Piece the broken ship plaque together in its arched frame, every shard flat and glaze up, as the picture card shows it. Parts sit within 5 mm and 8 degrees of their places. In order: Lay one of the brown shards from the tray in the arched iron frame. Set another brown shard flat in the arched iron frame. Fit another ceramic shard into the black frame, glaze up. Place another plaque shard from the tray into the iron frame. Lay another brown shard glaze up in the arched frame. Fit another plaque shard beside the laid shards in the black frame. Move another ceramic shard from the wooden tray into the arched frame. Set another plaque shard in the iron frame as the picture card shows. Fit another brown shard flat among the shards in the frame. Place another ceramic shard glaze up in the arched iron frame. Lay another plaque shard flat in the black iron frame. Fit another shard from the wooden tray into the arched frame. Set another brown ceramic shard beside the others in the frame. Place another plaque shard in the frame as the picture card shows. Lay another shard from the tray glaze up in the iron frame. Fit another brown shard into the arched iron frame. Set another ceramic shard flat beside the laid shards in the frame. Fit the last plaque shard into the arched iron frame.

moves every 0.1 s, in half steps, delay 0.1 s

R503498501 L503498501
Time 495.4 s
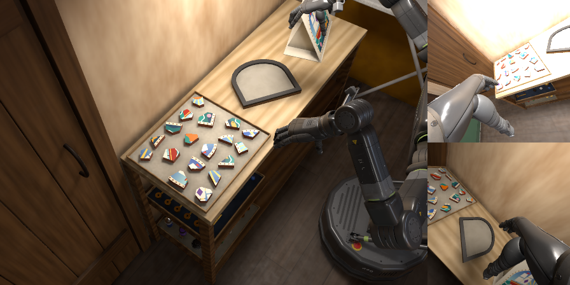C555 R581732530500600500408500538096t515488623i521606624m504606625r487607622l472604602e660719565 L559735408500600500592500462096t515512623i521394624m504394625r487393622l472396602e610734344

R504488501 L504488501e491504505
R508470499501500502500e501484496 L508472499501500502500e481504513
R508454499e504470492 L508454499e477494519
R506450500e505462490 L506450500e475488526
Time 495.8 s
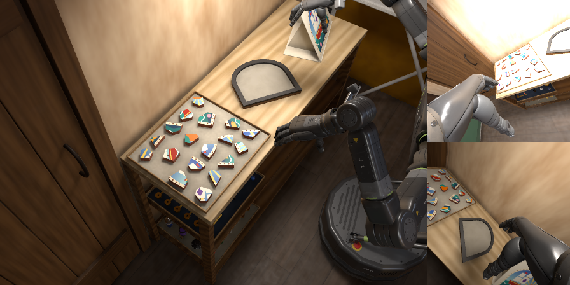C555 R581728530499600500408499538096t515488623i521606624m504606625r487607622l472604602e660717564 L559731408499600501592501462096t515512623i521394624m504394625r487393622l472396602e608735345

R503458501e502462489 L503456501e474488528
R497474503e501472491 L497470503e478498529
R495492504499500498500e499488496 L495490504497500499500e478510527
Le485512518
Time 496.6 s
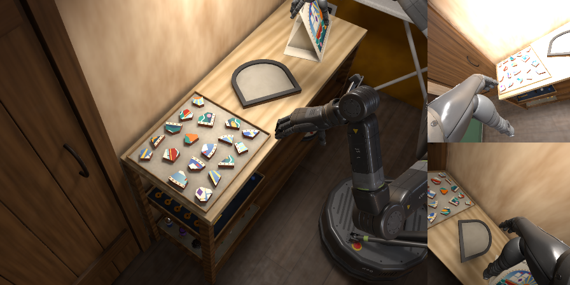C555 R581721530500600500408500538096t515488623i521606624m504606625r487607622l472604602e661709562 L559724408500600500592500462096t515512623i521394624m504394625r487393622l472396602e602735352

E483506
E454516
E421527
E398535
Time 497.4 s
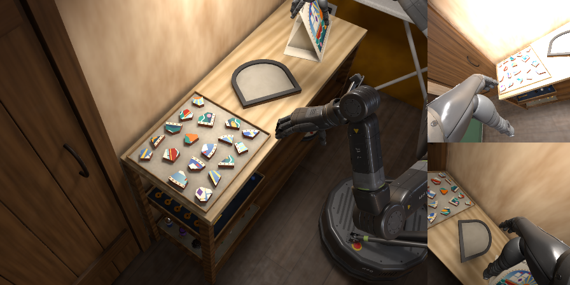C555 R581721530500600500408500538096t515488623i521606624m504606625r487607622l472604602e661709562 L559724408500600500592500462096t515512623i521394624m504394625r487393622l472396602e602734352

hold
hold
hold
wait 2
L502498501500496500500
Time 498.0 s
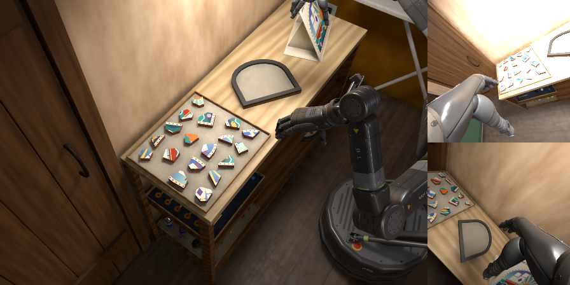C555 R581721530500600500408500538096t515488623i521606624m504606625r487607622l472604602e661709562 L559724408500600500592500462096t515512623i521394624m504394625r487393622l472396602e602734352

L501498498500488500500e504496495
L500496490500472500500e509480492
L498496483500456500500e514472485
Re498500499 L497496478500442500500e513468490
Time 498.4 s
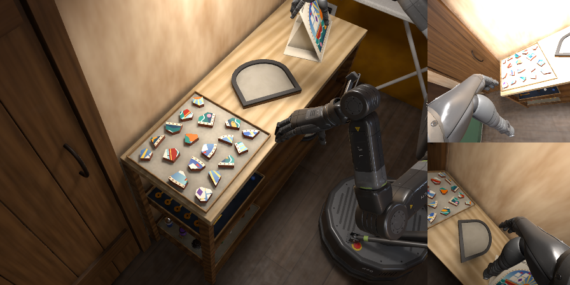C555 R581721530500600500408500538096t515488623i521606624m504606625r487607622l472604602e661709562 L558724406500600500597500476096t515512623i521394624m504394625r487393622l472396602e603733351

L495498476500434500500e514460495
L494496478500438500500e518454493
L496496482500450500500e520452493
L500498487500470500500e516466495
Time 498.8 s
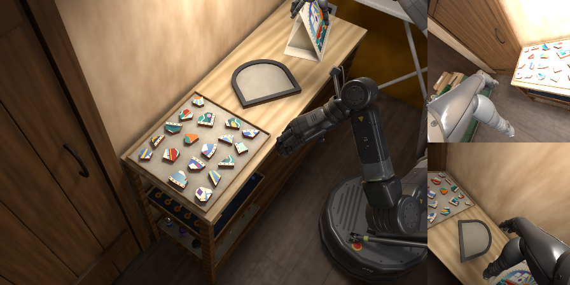C555 R581721530500600500408500538096t515488623i521606624m504606625r487607622l472604602e661709562 L556724401500600500598499520096t515512623i521394624m504394625r487393622l472396602e606724349

L502498494500486500500e507486498
L503498500500494500500
hold
L503498502
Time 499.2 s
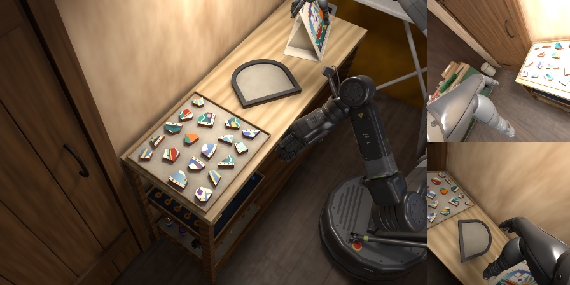C555 R581721530500600500408500538096t515488623i521606624m504606625r487607622l472604602e661709562 L556724400501600501595499530096t515512623i521394624m504394625r487393622l472396602e608720349

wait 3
L504496501
L506494502
hold
hold
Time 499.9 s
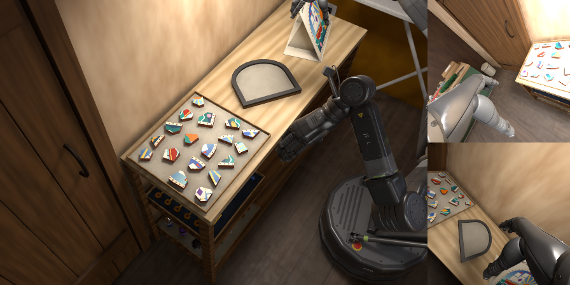C555 R581721530500600500408500538096t515488623i521606624m504606625r487607622l472604602e661709562 L556724400501600501595499530096t515512623i521394624m504394625r487393622l472396602e608720349

hold
hold
Ri498500500m500487500r500495501
Ri496500500m500461491r500472499l501485506
Ri495500500m501444468r501440477l505454502
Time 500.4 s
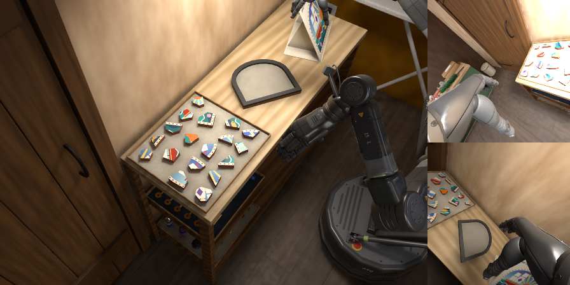C555 R581721530500600500408500538096t515488623i520606624m504598625r487603622l472604602e661709562 L557724400501600501595499530096t515512623i521394624m504394625r487393622l472396602e608720349

Rm502454454r502442452l507437477
Ri498500500m502478460r505467448l506453454
Rr502493468l504483460
Rr500500489l500499479
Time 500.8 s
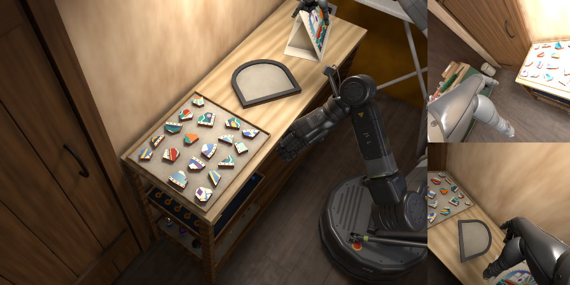C555 R581721530500600500408500538072t515488623i516605624m506544578r490540572l478537573e661709562 L557724400501600501595499530096t515512623i521394624m504394625r487393622l472396602e608720349

Rr500500497l501500496
Rl501500496 B501501500
Rl501500498 B504505501
Rl500501498 B509512501
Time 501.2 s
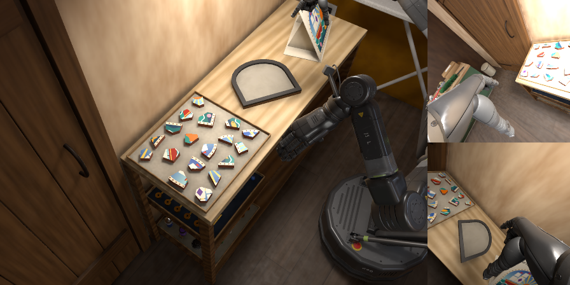C555 R581721530500600500408500538072t515488623i515605624m506544575r490540567l479538561e660709562 L556724400500600500595499530096t515512623i521394624m504394625r487393622l472396602e608720349

L498500499 B515519502
B521526502
B526533503
B530539504
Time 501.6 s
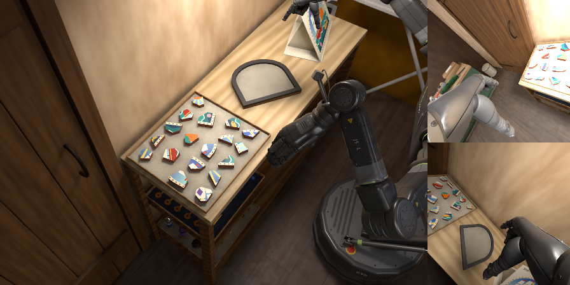C555 R571721524500600500407500538072t515488623i515605624m506544575r490540566l479539560e652709557 L547723394500600500595500531096t515512623i521394624m504394625r487393622l472396602e600720344

B534543505
B538548505
B539550505
B542554505
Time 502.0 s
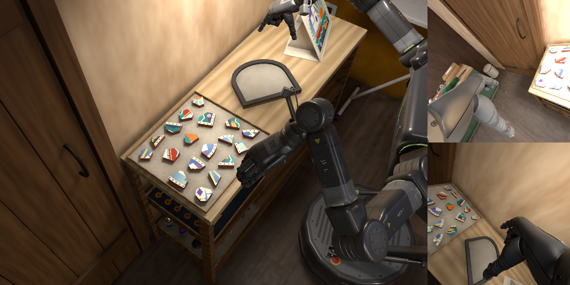C555 R548721510500600500407500536072t515488623i515605624m506544575r490540566l479539560e630709545 L526724380500600500595499532096t515512623i521394624m504394625r487393622l472396602e581720331

B543555505
B543555505
B542554505
B542553505
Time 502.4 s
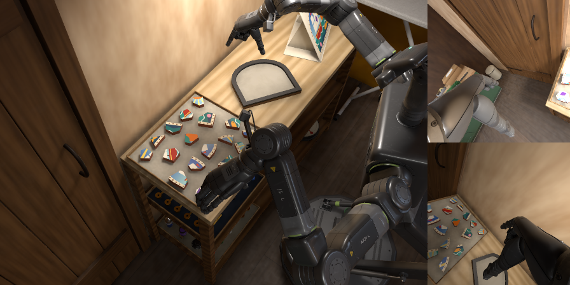C555 R520721492500600500406500535072t515488623i515605624m506544575r490540566l479539560e602709529 L500724362501600501594499534096t515512623i521394624m504394625r487393622l472396602e557720315

B540551505
B538548505
B533543504
B530538504
